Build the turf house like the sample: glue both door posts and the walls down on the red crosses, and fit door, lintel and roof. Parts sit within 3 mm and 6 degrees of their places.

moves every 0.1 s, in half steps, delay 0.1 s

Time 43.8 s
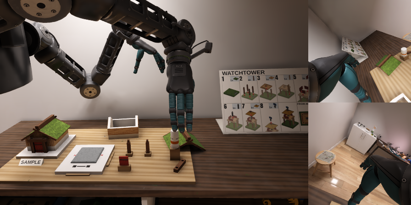C517 R515552393507600505484506401096t515488623i521606624m504606625r487607622e446477364 L488539508501600500400501505096t515512623i521394624m504394625r487393622e414560538

hold
R500496500 L500496500
R500486500e500486500 L500486500e500486500
R500472500e500472500 L500472500e498472499
R500460500e500460500 L502460501e500460500
R500452500e498456499 L500450500e506454502
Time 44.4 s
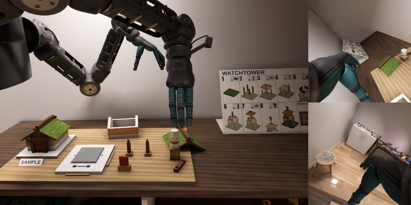C517 R515547393507600505484506401096t515488623i521606624m504606625r487607622e446474364 L488534508501600500400501505096t515512623i521394624m504394625r487393622e414557538

R500450500e498456499 L500450500e507454500
R502456501e500458500 L500456500e503458499
R500460500e500460500 L500462500e498460499
R500460500e500458500 L500460500e498460499
R500456500e500456500 L500456500e500458500
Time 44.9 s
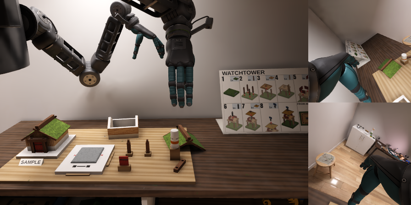C517 R515535393507600505484506401096t515488623i521606624m504606625r487607622e446462364 L488522508501600500400501505096t515512623i521394624m504394625r487393622e415546538

R500458500e500458500 L500458500e500458500
R500460500e500460500 L500460500e499458502
R500462500e500460500 L500462500e499460502
R500460500e500460500 L500462500e498460499
R500458500e500458500 L500458500e500460500
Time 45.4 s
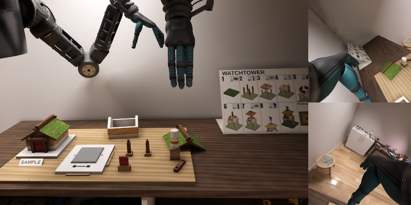C517 R515524393507600505484506401096t515488623i521606624m504606625r487607622e446451364 L488511508501600500400501505096t515512623i521394624m504394625r487393622e415534538

R500462500e500460500 L500462500e498460499
R500472500e502464501 L500472500e490466500
R500486500 L500486500e490480500
L500496500
hold
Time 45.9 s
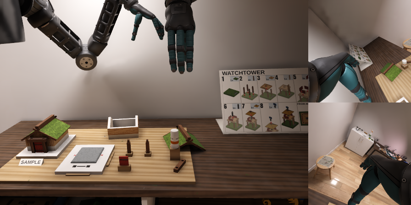C517 R515516393507600505485506401096t515488623i521606624m504606625r487607622e446441364 L488504508501600500400501505096t515512623i521394624m504394625r487393622e414525538

hold
R500498500
hold
B505500500
B518500500
B533499500
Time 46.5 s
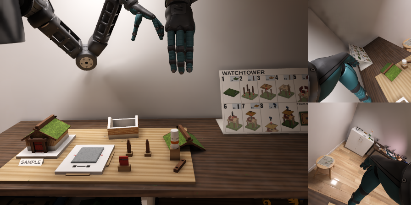C517 R515517393507600505485506401096t515488623i521606624m504606625r487607622e447441364 L489504508501600500400501505096t515512623i521394624m504394625r487393622e414525538

B546499499
B554500499
B557499500
B555499500
B548500499
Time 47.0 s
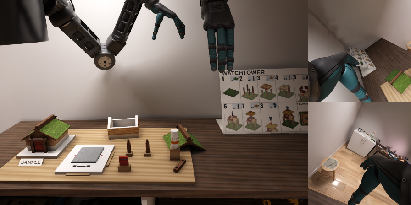C517 R539516391507600505484506401096t515488623i521606624m504606625r487607622e471441362 L513504506501600500400501505096t515512623i521394624m504394625r487393622e439525536

B536499499
B521499500
hold
hold
hold
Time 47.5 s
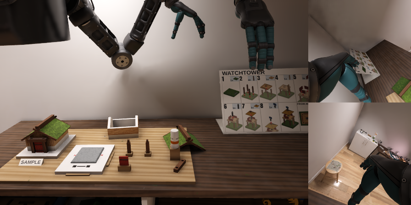C517 R556516390507600505484506401096t515488623i521606624m504606625r487607622e488442361 L530503505501600500400501506096t515512623i521394624m504394625r487393622e456525535

hold
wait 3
E500503
E500504
hold
hold
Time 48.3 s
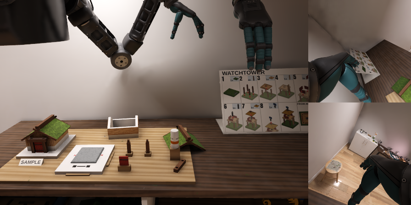C517 R556516390507600505484506401096t515488623i521606624m504606625r487607622e487441361 L529504505501600500400501506096t515512623i521394624m504394625r487393622e455525535

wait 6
Ri499500500m500490500r500497501
Ri497500500m500466493r500476499
Ri495500500m501445471r501442481
Ri495500500m502451457r502440455
Rm502473461r503461449
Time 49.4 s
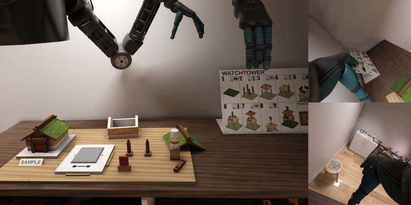C517 R556516390507600505484506401085t515488623i518605624m505571617r487578620e487441361 L529504505501600500400501506096t515512623i521394624m504394625r487393622e455525535

Rm501492479
Rm501498493r501499488
Rm500499495r500500495
Rr500501496
R499502502500498500500
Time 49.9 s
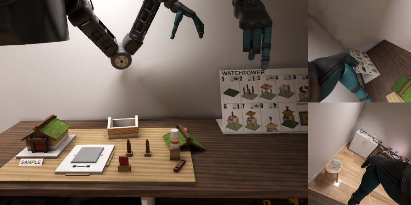C517 R556516390507600505484506401072t515488623i515605624m506544577r490540569e487441361 L529504505501600500400501506096t515512623i521394624m504394625r487393622e455525535

R497508505501494503500
R490516510500488507500
R486526517502478511500e503516492
R480534525503468514500e505524489
R474542531503460517500e505528486
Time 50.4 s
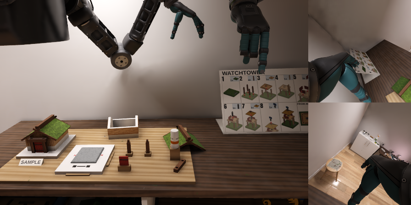C517 R554520392501600506494506400072t515488623i515605624m506543575r490540566e487443361 L529504505501600500400501506096t515512623i521394624m504394625r487393622e455525535

R466548540505452521500e506532487
R460550545506446523500e504538483
R453550551506438523500e504542483
R448548554507430524500e504546483
R444544557509424523500e502548479
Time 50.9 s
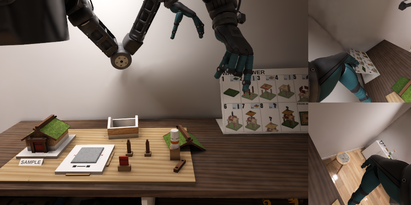C517 R543532403480598505538512408072t515488623i515605624m506543575r490540566e489453357 L529504505501600500400501506096t515512623i521394624m504394625r487393622e455525535

R441538561511420520500e500558476
R440530563510416517500e500560476
R441520561509412511500e494564477
R442510560510410507500e491564474
R441504559511410502500e486568474
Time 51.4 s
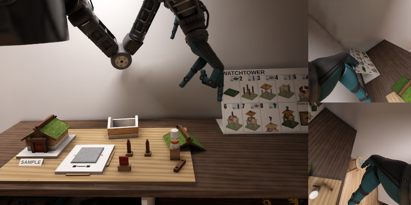C517 R527541419465593489587528460072t515488623i515605624m506543575r490540566e489468351 L529504505501600500400501506096t515512623i521394624m504394625r487393622e455525535

R443498555508412498500e484570477
R442496553507412493500e480572479
R440502549507416490500e475578480
R440504546508420488500e470580484
R440506541507424486500e464582485
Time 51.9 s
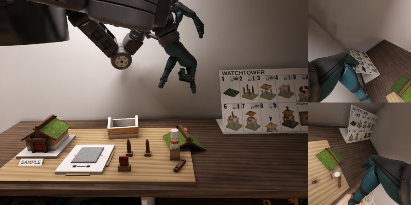C517 R512542433485595473589525539072t515488623i515605624m506543575r490540566e484487346 L529504505501600500400501506096t515512623i521394624m504394625r487393622e455525535

R443502534505428482500e459580486
R449496528504434476500e455576488
R459490521504442473500e454568490
R465486515502450472500e454562490
R470482511500456471500e454556490
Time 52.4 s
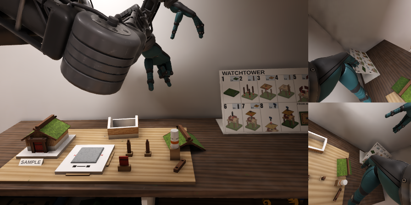C517 R499541442520595478550509586072t515488623i515605624m506543575r490540566e473507342 L529504505501600500400501506096t515512623i521394624m504394625r487393622e455525535

R476478507500462471500e454550490
R481476504500468471500e455544491
R486476500499472473500e460536492
R487478498498478474500e464530492
R489480498499482477500e469524496
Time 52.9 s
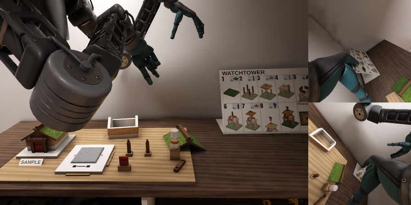C517 R494535444550586490519500598072t515488623i515605624m506543575r490540566e461520340 L529504505501600500400501506096t515512623i521394624m504394625r487393622e455525535

R492484497498486482500e473520496
R496488495499492487500e481514496
R497492498498496492500e487508498
R498494499e496504499
R500498500499498497500e497502501
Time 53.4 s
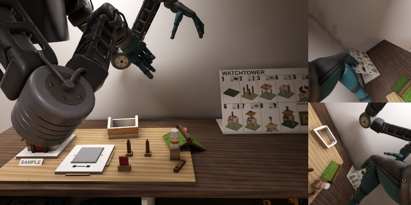C517 R493531443563577495508500600072t515488623i515605624m506543575r490540566e454525339 L529504505501600500400501506096t515512623i521394624m504394625r487393622e455525535

hold
hold
hold
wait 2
R506524499t500504501i500492501
R511552498t500512502i500483502
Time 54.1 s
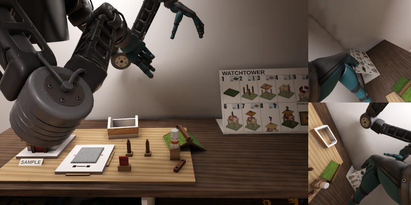C517 R493530443564576495507500600072t515488623i515605624m506543575r490540566e454525339 L529504505501600500400501506096t515512623i521394624m504394625r487393622e455525535

R517578497t500511501i500484501
R521596497t500513500i500487500
R524606497t500510500i500489500
R522608496t500511500i500494500
R522606496t500502500i500499500
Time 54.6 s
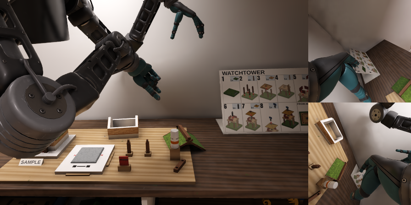C517 R498552443564576495507500600045t515504624i515584625m506543575r490540566e446528335 L529504505501600500400501506096t515512623i521394624m504394625r487393622e455525535

R524602497t500511499i501489499m500500498r500500499
R527590499t500503500i500498500m500500499r500500501
R530574499t500504500r500500501
R531560497t500501500m500500501r500500501
R531550497
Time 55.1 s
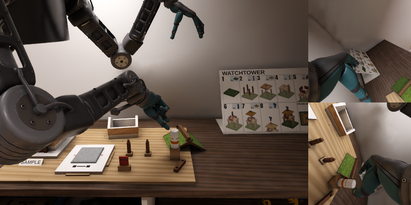C517 R505577442564576495507500600033t515513624i515578625m506543574r490540566e442531336 L529504505501600500400501506096t515512623i521394624m504394625r487393622e455525535

R526536498
R520522499
R510512500
hold
hold
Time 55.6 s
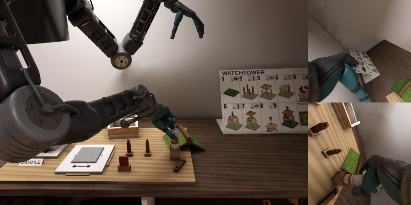C517 R511586441565576495507500600032t515515624i515579625m506543574r490540566e443532339 L529504505501600500400501506096t515512623i521394624m504394625r487393622e455525535

hold
hold
R496500499
R491502499t500505500i500495500
hold
Rt500505500i500495500
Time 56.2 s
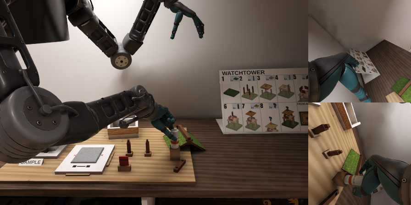C517 R509586441564576495507500600029t515517624i515577625m506543574r490540566e443532338 L529504505501600500400501506096t515512623i521394624m504394625r487393622e455525535

Rt500504500i500495500
Rt500504500i500495500
Ri500495500
Rt500504500i500495500
Rt500504500i500495500
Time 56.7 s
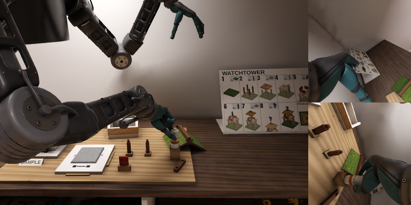C517 R509586441564576495507500600019t515522624i515570625m506543574r490540566e442532338 L529504505501600500400501506096t515512623i521394624m504394625r487393622e455525535

Rt500504500i500495500
Rt500504500i500495500
Rt500504500i500497500
Rt500505499i501494499m500500499r500500499
Rt500512497i501488496m500500497r500500497
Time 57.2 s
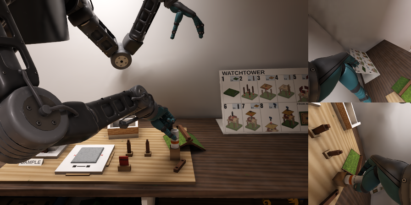C517 R509586441565576495507500600014t515526625i515566626m506543574r490540566e442532338 L529504505501600500400501506096t515512623i521394624m504394625r487393622e455525535

Rt501517495i502483494
Rm500500497r500500497
Rt502518495i503483495m500500497r500500497
Rt501518495m500500497r500500497
Rm500500497r500500497
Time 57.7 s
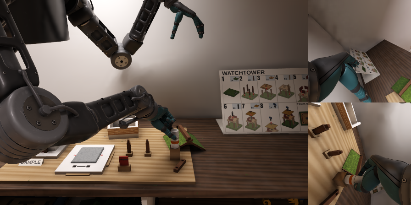C517 R509586441564576495507500600012t515527624i515564625m506544570r490540562e442532338 L529504505501600500400501506096t515512623i521394624m504394625r487393622e455525535

hold
R500496500m500500497r500501497
R498478499
R498458499t502518495i502483494m500500497r500501497
R500444500e519482486
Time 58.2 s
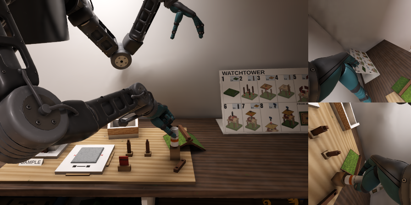C517 R509583441565576495507500600012t515527624i516564626m506544566r490541558e443532338 L529504505501600500400501506096t515512623i521394624m504394625r487393622e455525535

R494442498m500501498r500501499
R461464493
R425492490
R401506493
R396508497
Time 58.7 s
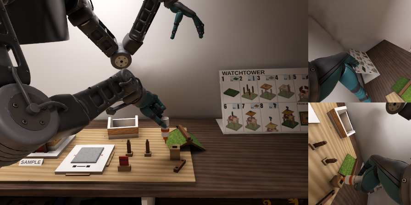C517 R498574440564576495507500600012t515527624i515564625m506545564r490542556e441530333 L529504505501600500400501506096t515512623i521394624m504394625r487393622e455525535

R393510500
R394510503
R393510507
R391510510501502498500
R392510513e433512505
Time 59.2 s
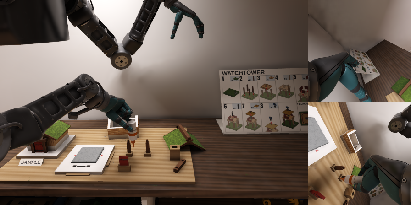C517 R470577440565576495507500600012t515527624i515564625m506545564r490542556e422534330 L529504505501600500400501506096t515512623i521394624m504394625r487393622e455525535

R395510515
R407510519
R418510521
R445518516
R474526509
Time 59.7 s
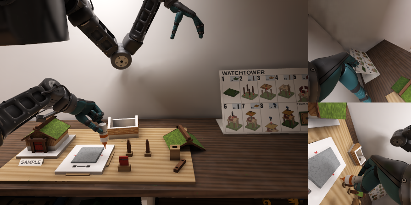C517 R444580445565576495507500600012t515527624i515564625m506545564r490542556e405537333 L529504505501600500400501506096t515512623i521394624m504394625r487393622e455525535

R491520503
hold
hold
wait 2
R501506503
R499512502499500502500
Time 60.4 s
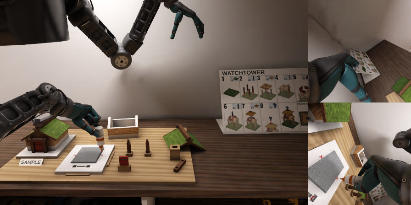C517 R442583446565576495507500600012t515527624i515564625m506545564r490542556e403537334 L529504505501600500400501506096t515512623i521394624m504394625r487393622e455525535

R499514502
R499514502
hold
R500502500
hold
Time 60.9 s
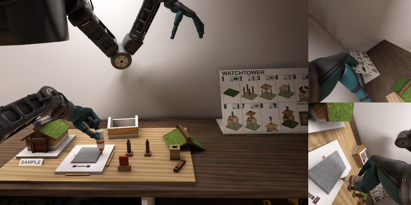C517 R442586446565576495507500600012t515527624i515564625m506545564r490542556e402538335 L529504505501600500400501506096t515512623i521394624m504394625r487393622e455525535

hold
hold
R494482501
R484468501
R454476503
R425492504e460494502
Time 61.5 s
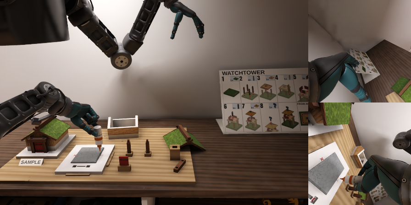C517 R439582447565576495507500600012t515527624i515564625m506545564r490542556e402538335 L530504505501600500400501506096t515512623i521394624m504394625r487393622e455525535

R406498506501502498500e452492503
R409502506e452492506
R430510503
R456516504
R479520503
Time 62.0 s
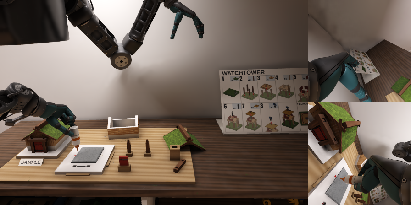C517 R418583448565576495508500600012t515527624i515564625m506545564r490542556e390536336 L529504505501600500400501506096t515512623i521394624m504394625r487393622e455525535

R493520500
R501514498
hold
hold
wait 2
R501482496
